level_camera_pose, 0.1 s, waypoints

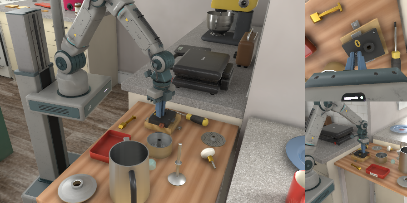R 46 580 933, 0 100 0, 73 0 68, 8. Base. Camera 1493, 1 49 87, 100 -3 0
R512645483500600500573500568008 B500500500

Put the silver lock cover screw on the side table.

R511641483500600501574499568000
